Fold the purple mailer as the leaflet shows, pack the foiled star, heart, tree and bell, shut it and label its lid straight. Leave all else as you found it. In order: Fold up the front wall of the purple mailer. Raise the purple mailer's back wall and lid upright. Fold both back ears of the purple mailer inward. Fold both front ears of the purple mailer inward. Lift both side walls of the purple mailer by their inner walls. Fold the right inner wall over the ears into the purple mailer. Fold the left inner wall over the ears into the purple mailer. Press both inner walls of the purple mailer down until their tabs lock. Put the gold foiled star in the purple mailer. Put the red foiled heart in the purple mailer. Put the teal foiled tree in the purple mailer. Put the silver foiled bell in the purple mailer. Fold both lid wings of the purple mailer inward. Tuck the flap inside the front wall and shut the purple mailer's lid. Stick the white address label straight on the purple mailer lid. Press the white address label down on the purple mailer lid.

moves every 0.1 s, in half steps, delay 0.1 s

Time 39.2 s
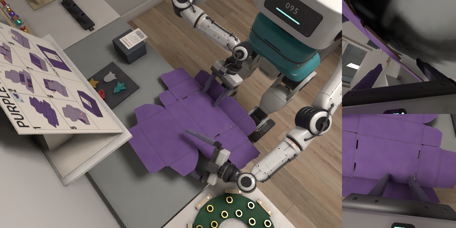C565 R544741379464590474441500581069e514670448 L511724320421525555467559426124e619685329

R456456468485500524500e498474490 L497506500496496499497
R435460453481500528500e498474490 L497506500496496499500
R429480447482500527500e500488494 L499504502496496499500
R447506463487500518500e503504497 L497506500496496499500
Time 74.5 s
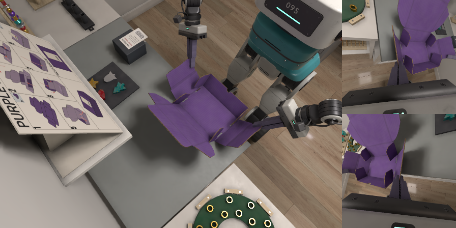C565 R523721409505578438445554564002e524667526 L584720337439578517448445565002e699666320

hold
hold
hold
R498500499
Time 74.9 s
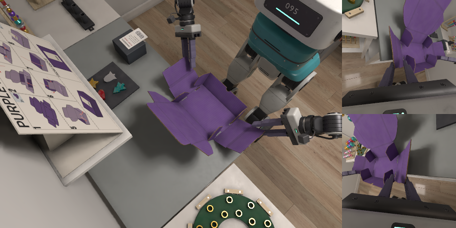C565 R522723410509573433449562560036e526663529 L584722337436573523451438561036e702663321

hold
hold
R500500503500500500504 L504498498502500501506
R497494519495500496500 L531476492506502505500
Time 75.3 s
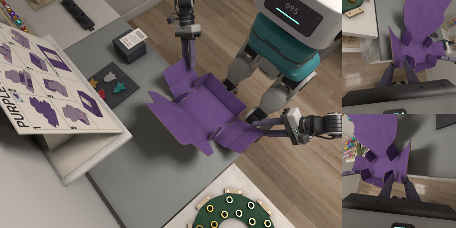C565 R522723410509573433449561560036e526664529 L584722336436573523450438561036e702663321

R494488535492500491500 L560454482510504506500
R491482542491500492500 L557440488505510504515
R491476542494500495500 L519436511489526491500
R488472539497502497500 L488440529477540478510e453590463
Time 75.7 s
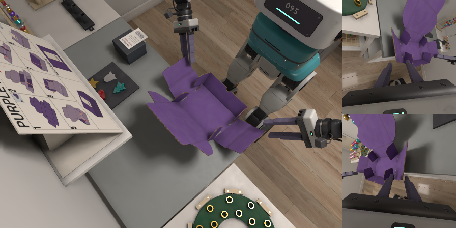C565 R521720416513570429451566557040e530653534 L594714334435570528454434560051e709646325

R479478524497502497500 L469462521470542474500e393628440
R471488509494502498500 L453480512468540476500e349606437
R462498499493502496497 L440494509470542474510
R452506488493502496500 L430502508467550474500
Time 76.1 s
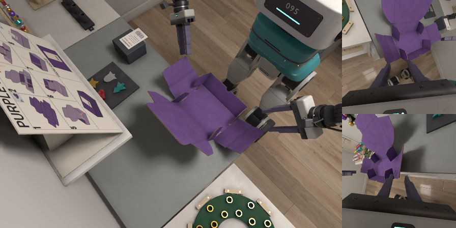C565 R517716422513567427454569555040e533644537 L588705339457585529467455583061e690667315

R447514479493502496500 L428510507467556477514
R444516476491502495500 L439516506470562485500
R446516477490504497496 L453520509475568495514e412488504
R446514477491504498500 L463522510482570500500e439476503
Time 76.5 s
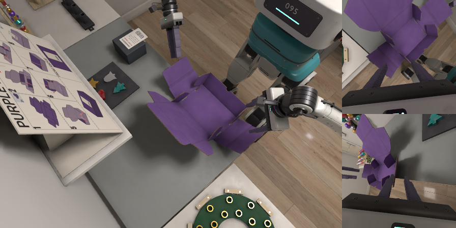C565 R506718418514562423457574551037e529654534 L574706340482596520500480598085e653672311

R451518474491504498500 L465522510484570500514e444482507
R463524463494504498500 L464522509484570500500e446492511
R481528455496502499500 L465522510483570501514e446494514
R497528451 L465522510483570501500e450480513
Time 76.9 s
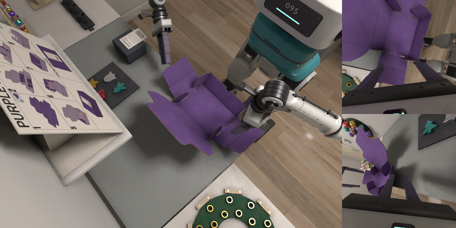C565 R495722412514557419460578548033e525665528 L566711343492599514551491586113e639669313

R505526457500502500500 L469518508486560501500e461472509
R505514475 L483510504493532502500
hold
L501500498
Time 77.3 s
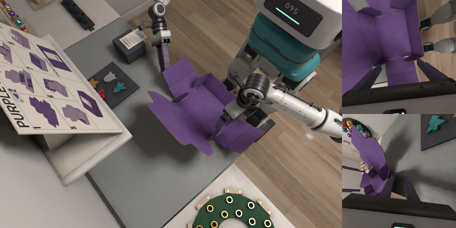C565 R495727403514556418460579547033e523673522 L560715344497600507581499558127e631665315

hold
hold
L500520500500500500500
L500538500
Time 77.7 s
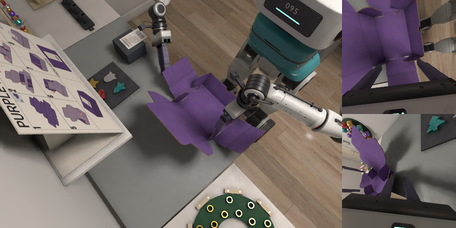C565 R495727403513556418460579547033e523673522 L560715344496600507581499559127e631665315

L500534500
L498520499
L500512500
L502512501500500497480
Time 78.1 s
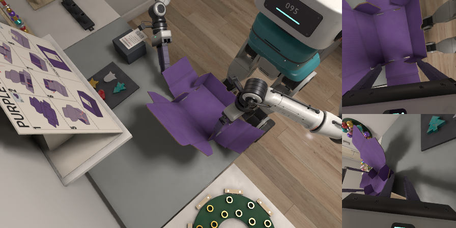C565 R496727404513556418460579547033e523673522 L559720344495600507581500558127e632668315

L502512501500498497500
L500514503500498500460
L502516504500498500500
L503520503500498500460
